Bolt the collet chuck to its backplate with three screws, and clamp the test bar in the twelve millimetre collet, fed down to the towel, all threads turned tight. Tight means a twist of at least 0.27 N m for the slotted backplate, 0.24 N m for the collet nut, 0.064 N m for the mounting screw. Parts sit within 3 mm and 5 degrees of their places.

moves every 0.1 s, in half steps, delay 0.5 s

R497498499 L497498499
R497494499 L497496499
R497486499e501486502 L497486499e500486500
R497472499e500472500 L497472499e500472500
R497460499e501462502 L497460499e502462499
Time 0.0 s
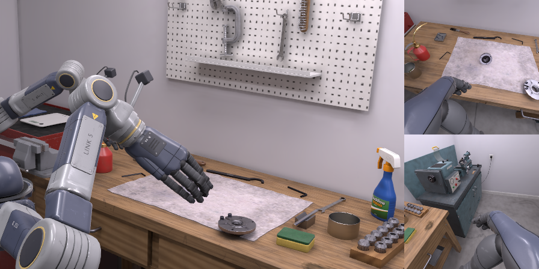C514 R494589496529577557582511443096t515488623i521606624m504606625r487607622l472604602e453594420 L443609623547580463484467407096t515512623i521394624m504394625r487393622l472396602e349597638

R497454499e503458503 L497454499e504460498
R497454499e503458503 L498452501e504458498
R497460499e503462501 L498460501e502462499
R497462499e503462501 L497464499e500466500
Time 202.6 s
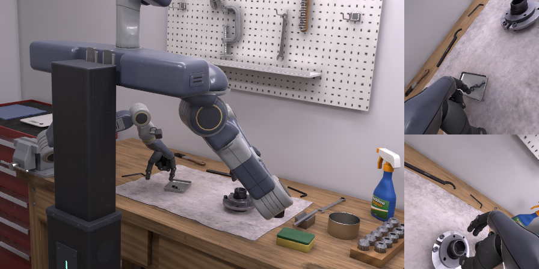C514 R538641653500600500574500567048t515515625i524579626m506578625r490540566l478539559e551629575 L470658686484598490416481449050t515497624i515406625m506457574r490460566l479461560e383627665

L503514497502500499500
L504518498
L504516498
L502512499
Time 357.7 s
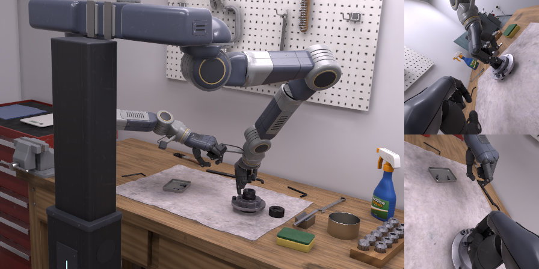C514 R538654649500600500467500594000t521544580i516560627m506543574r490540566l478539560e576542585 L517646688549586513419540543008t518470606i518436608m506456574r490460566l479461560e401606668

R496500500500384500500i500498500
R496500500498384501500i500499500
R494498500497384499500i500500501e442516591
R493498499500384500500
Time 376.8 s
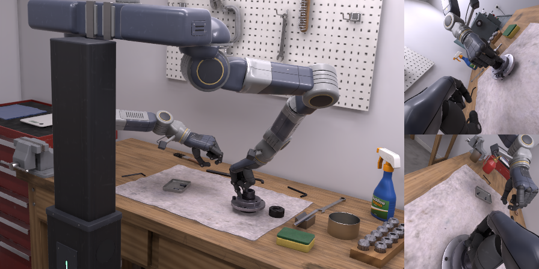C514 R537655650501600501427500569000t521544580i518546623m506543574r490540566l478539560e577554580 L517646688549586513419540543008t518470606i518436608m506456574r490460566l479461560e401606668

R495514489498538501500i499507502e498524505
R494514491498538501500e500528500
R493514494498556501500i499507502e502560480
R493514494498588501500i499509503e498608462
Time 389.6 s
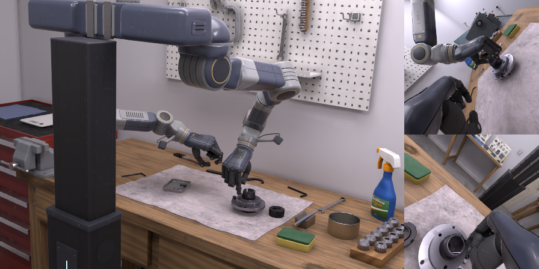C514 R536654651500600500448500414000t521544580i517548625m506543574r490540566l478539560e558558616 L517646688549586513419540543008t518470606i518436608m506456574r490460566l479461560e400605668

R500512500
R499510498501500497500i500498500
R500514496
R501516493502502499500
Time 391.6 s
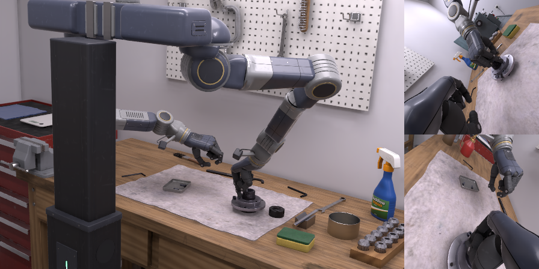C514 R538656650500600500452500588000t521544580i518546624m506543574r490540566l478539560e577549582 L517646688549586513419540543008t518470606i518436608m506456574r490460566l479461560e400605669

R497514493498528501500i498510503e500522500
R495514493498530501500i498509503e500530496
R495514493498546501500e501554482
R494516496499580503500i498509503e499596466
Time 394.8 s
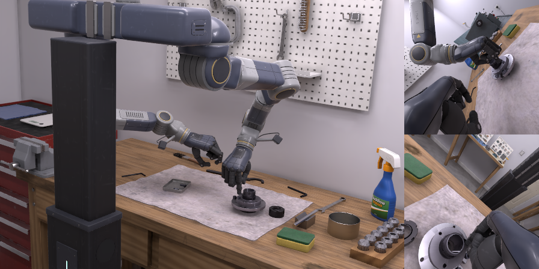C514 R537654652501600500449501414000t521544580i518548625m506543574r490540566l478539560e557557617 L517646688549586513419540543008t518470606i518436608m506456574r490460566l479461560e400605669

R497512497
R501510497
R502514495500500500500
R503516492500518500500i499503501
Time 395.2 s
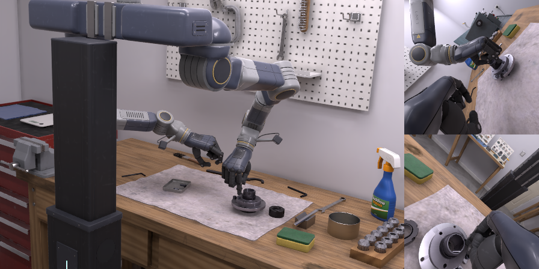C514 R537654652501600500449500414000t521544580i518548625m506543574r490540566l478539560e557558617 L517646688549586513419540543008t518470606i518436608m506456574r490460566l479461560e400605669

R508516493500564500500
R511516491502602499500
R511516491502614499500i499506502
R511516489500616500500i498507502
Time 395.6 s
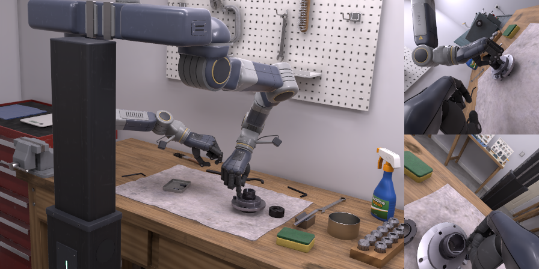C514 R536656651500600500449500414000t521544580i518546624m506543574r490540566l478539560e557559618 L517646688549586513419540543008t518470606i518436608m506456574r490460566l479461560e400605669

R508516488500618500500e547496399
R506516489500618500500e537490405
R504516490500616500500e527486413
R500516489500614500500i499507502
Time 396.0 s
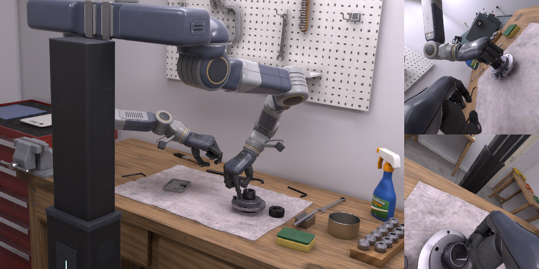C514 R536656651500600500412500452000t521544580i518544623m506543574r490540566l478539560e563560609 L517646689550586513419540543008t518470606i518436608m506456574r490460566l479461560e400605669

R498514490498608501500i498507502
R498514490499600503500i498508502
R496514491501576502500
R496514491500550500500e493490531
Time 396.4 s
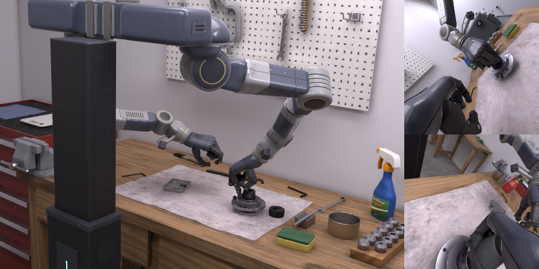C514 R537656650500600501412500547000t521543580i518545623m506543574r490540566l478539560e576556583 L517646688549586513419540543008t518470606i518436608m506456574r490460566l479461560e400605669

R496514491498540501500i498508503e496512512
R496514491496538502500i498511503e500516504
R497514493498538501500i498510503e499524503
R495516493498540501500i498510503e501536493
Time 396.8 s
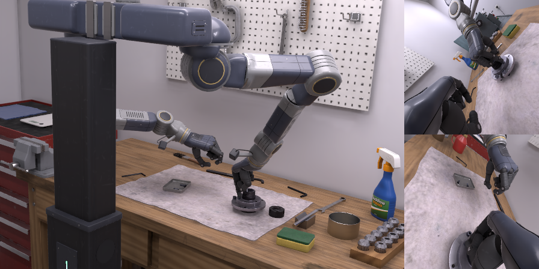C514 R538656650500600501460499592000t521543580i518545624m506543574r490540566l478539560e576546584 L517646688549586513419540543008t518470606i518436608m506456574r490460566l479461560e400605669

R494516496498562501500i498511503e501580470
R493516494498592501500i498510503e494614464
R495516493498608501500e476626488
R494516496499614503500i498511503e458624515
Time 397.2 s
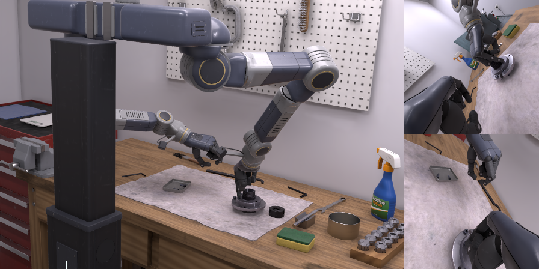C514 R538656650500600501490499599000t521544580i518546624m506543574r490540566l478539560e575544588 L517646688549586513419540543008t518470606i518436608m506456574r490460566l479461560e400605669

R494506490496582502500e466582516
R494492485496534502500e487528505
R500478489e503496497
R503462492500502500500e507482497
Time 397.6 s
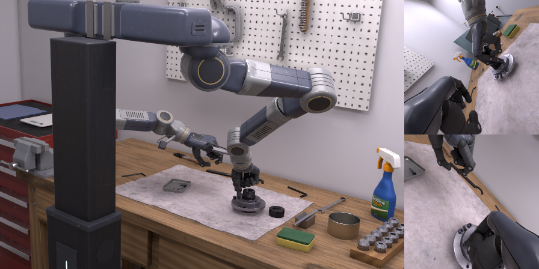C514 R537656649501600501543499590000t521544580i517547624m506543574r490540566l478539560e575557583 L517646688549586513419540543008t518470606i518436608m506456574r490460566l479461560e400605669

R500452494i501494499e508476499
R498446496i501492498e508476499
R497460497i501493498e506482500
hold
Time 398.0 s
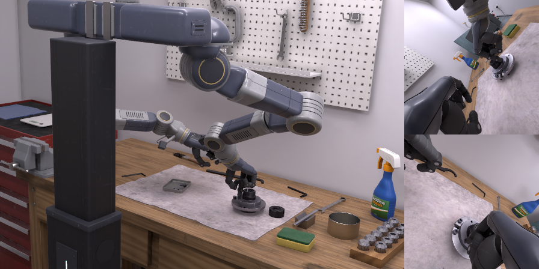C514 R536654648500600500580500561000t521544580i516555627m506543574r490540566l478539560e570574584 L517646689549586513419540543008t518470606i518436608m506456574r490460566l479461560e400605669

hold
R500500500
hold
Rt499501504i500505502m500500502
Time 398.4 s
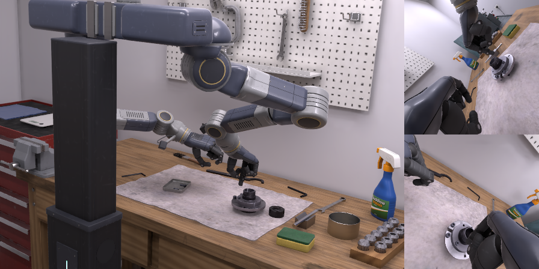C514 R537644647500600500580500560000t521544580i517550625m506543574r490540566l478539560e572569583 L517646688549586513419540543008t518470606i518436608m506456574r490460566l479461560e400605669

Rt498496522i499521504m500502515
Rt496476540i502540503m499515536
Rt495452537i505546499m499547545l501500500
Rt496450519i505538496m501558532
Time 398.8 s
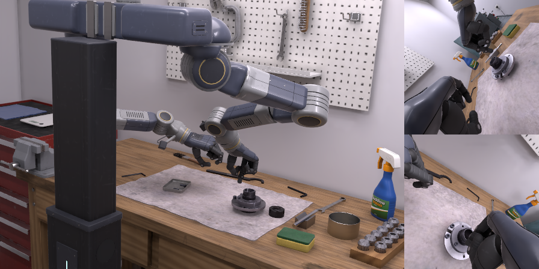C514 R537643647500600500580500560000t521544580i517548625m506543574r490540566l478539560e573568583 L517646688549586513419540543008t518470606i518436608m506456574r490460566l479461560e400605669

Rt498470503i505522495m502540513
Rt499486498m501521501
hold
Rt500497499
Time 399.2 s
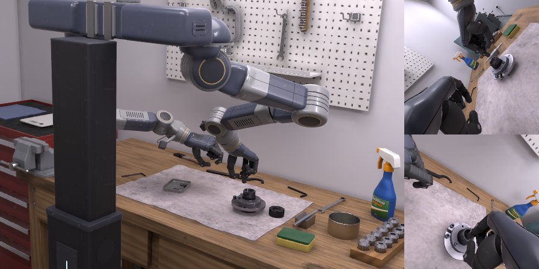C514 R537643647500600500580500560017t518531614i517576629m505551603r490540566l478539560e573568583 L517646688549586513419540543008t518470606i518436608m506456574r490460566l479461560e400605669

hold
hold
hold
hold
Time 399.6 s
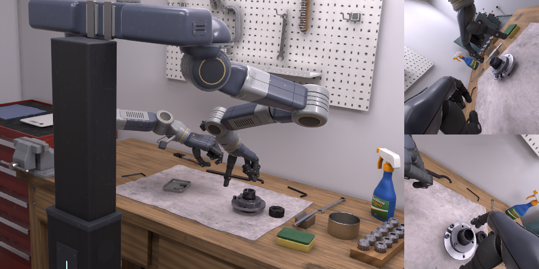C514 R537643647500600500580500560096t515490623i523602626m506604626r490540566l478539560e573568583 L517646688549586513419540543008t518470606i518436608m506456574r490460566l479461560e400605669

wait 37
L493500499498496501500
L487500499496492502500
L478502500495484504500
L468506502491476506500
L463506504490472506500
L460506503489470509500
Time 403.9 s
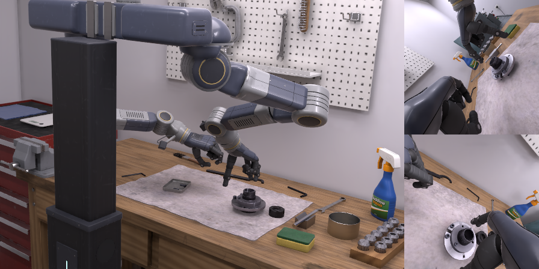C514 R537643647500600500580500560096t515488623i523603625m506606625r490540566l478539560e573568583 L517646688549586513419540543008t518470606i518436608m506456574r490460566l479461560e400605669

L458508504487468510500
L458508504489468509500
L458506504489468509500
L459506506489468509500
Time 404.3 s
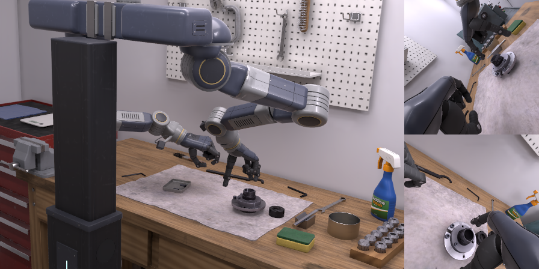C514 R537643647500600500580500560096t515488623i523603625m506606625r490540566l478539560e573568583 L513647689545588514413539531008t518470606i518436608m506456574r490460566l479461560e396606665

L459508506489468509500
L459508506487468510500e498510451
L459508506487468510500e493504466
L459508506489466509500e490500476
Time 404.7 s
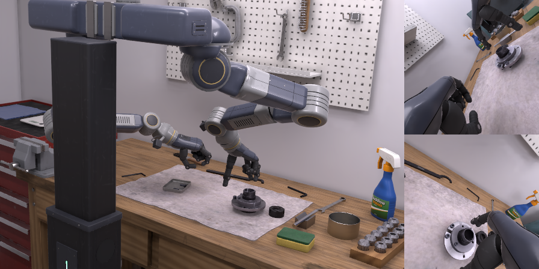C514 R536643647500600500580500560096t515488623i523603625m506606625r490540566l478539560e573568583 L503649690536592516407535506008t518470606i518436608m506456574r490460566l479461560e390608656

L457508505489466511500e490500480
L457506507489468509500e491498484
L461506505489472509500e492496490
L467506505490474508500e491496499
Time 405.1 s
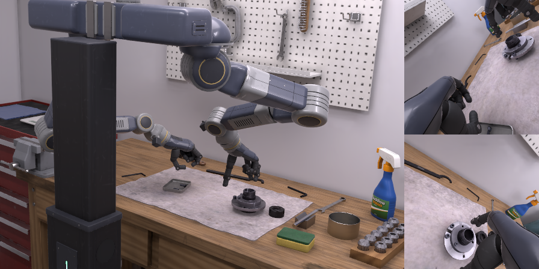C514 R537643647500600500580500560096t515488623i523603625m506606625r490540566l478539560e573568583 L494651692526595515406529479008t518470606i518436608m506456574r490460566l479461560e388611644

L477504503493480505500e493496505
L486502502495488504500e495498504
L493500499
hold
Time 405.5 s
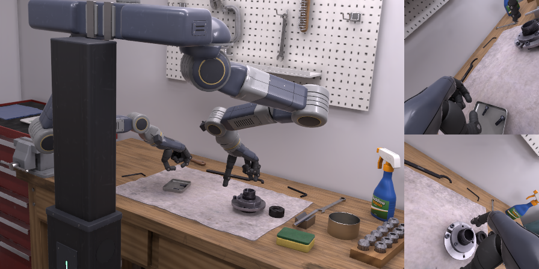C514 R537643647500600500580500560096t515488623i523603625m506606625r490540566l478539560e573568583 L484653694515598511415518451008t518470606i518436608m506456574r490460566l479461560e385610638

hold
hold
hold
L497500499
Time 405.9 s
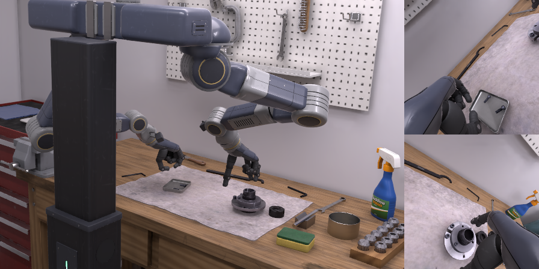C514 R536643647500600500580500560096t515488623i523603625m506606625r490540566l478539560e573568583 L479654694510599508421513440008t518470606i518436608m506456574r490460566l479461560e384609639

hold
hold
hold
hold
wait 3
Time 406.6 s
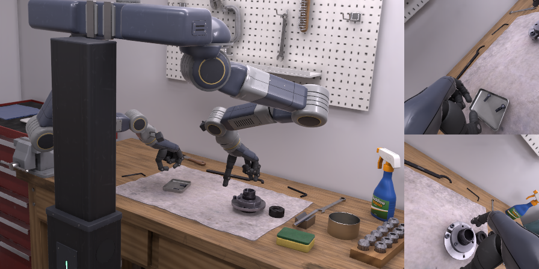C514 R537643647500600500580500560096t515488623i523604625m506606625r490540566l478539560e573568583 L479654694510599507421512440008t518470606i518436608m506456574r490460566l479461560e383609639

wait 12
L509508501500498500500t500499500i500501500e506502510
L519520505500496500500t500496499i501503499m500500497r500499498l500500498e515504520
R499500498 L533532512499494498500t500499500i500501500m500501500r500499500l500500499e529512523
L543540515499492498500t500497499i500503499m500500499r500500499l500500499e541516522
L537536511502494499500t500501500i500501500m500500501r500500501l500500501e536512520
L525524507502496499500t500501501i500500501
L512510502m500500501r500500501
Lm500500501
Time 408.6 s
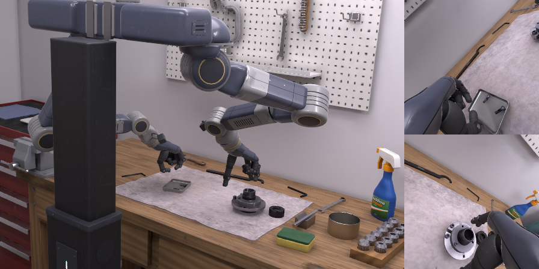C514 R536643647500600500580500560096t515488623i523604625m506606625r490540566l478539560e573568583 L481656695510599507422512439007t518469606i518437607m506456574r490460565l479461559e385609641

hold
hold
hold
L498508501
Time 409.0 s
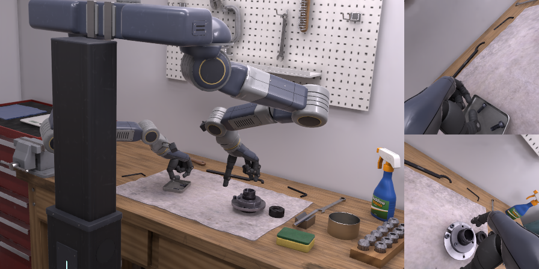C514 R537643647500600500580500560096t515488623i523604625m506606625r490540566l478539560e573568583 L489664698510599508425512436005t518468606i518439607m506457573r490460566l479461559e392612645

L498518501501500502500
L497524499
L497524499
L497518499
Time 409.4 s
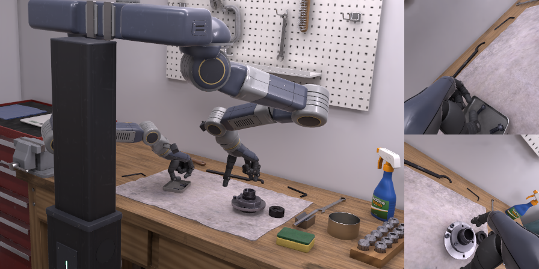C514 R536643647500600500580500560096t515488623i523604625m506606625r490540566l478539560e573568583 L489664698510599508425513435006t518468607i518438608m506457574r490460566l479461559e393613645

L499510498
L499504498
hold
Lt499500500
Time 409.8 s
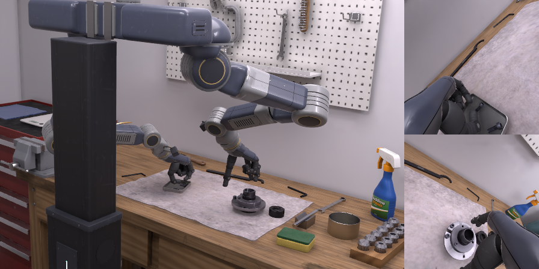C514 R537643647500600500580500560096t515488623i523604625m506606625r490540566l478539560e573568583 L489667699509599508425512435006t518468607i518438608m506457574r490460566l479461559e394613644

hold
Li499499499
hold
L497502499
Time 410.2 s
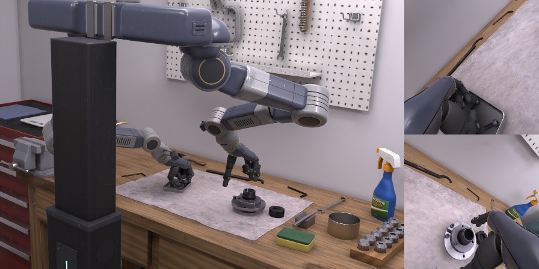C514 R536643647500600500580500560096t515488623i523604625m506606625r490540566l478539560e573568583 L489670699509599508425513435005t518468606i518438608m506457574r490460566l479461559e394613644

hold
Lt500501501i500500501
hold
hold
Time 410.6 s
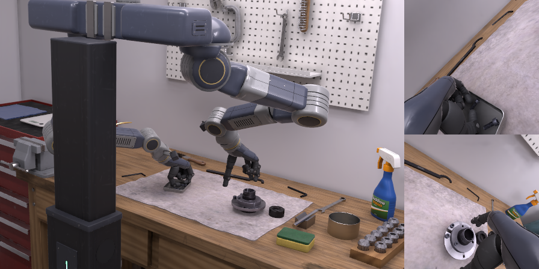C514 R537643647500600500580500560096t515488623i523604625m506606625r490540566l478539560e573568583 L489670699509599508425512435005t517468606i518438608m506457574r490460566l479461559e394613644

hold
Lt500497501i500504500
Lt500496501i500505500
Li500505500
Li501505500
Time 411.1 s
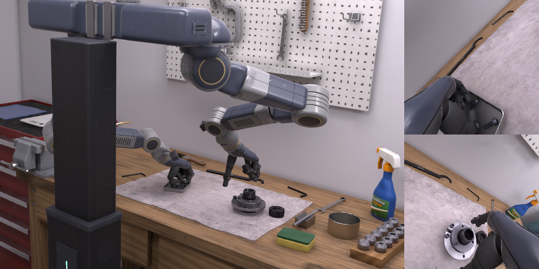C514 R537643647500600500580500560096t515488623i523604625m506606625r490540566l478539560e573568583 L489670699509599508425512435005t517467606i518438608m506457574r490460566l479461559e394613644

L499502498t500499500i501505500
Lt500499500i501505499
Lt500503500i500501499
Lt501500499i500502498m500500499r500500499l500500499
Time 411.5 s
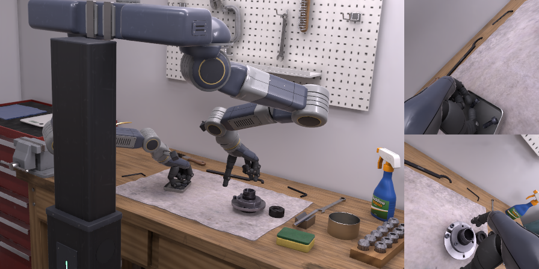C514 R537643647500600500580500560096t515488623i523604625m506606625r490540566l478539560e573568583 L489670699509599508425512435000t517464606i518442608m506457574r490460566l479461559e394613644

Lt501498499i500503498m500500497r500500497l501500497
L499502498
Lm500500497r500500497l501499497
Lm500500497r500500497
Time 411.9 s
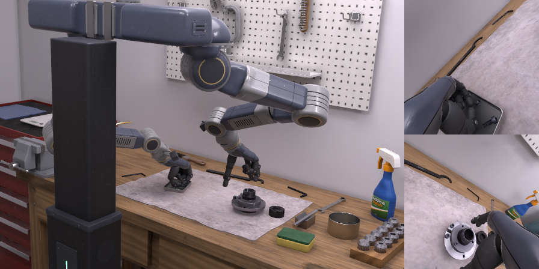C514 R537643647500600500580500560096t515488623i523604625m506606625r490540566l478539560e573568583 L489670699509599508425512435000t517463606i519446608m506457574r490460566l479461559e394613644

L499502498m500500497r500500497l500500498
Lm500500497r500500497l500500498
hold
Lm500500497r500499498l500499498
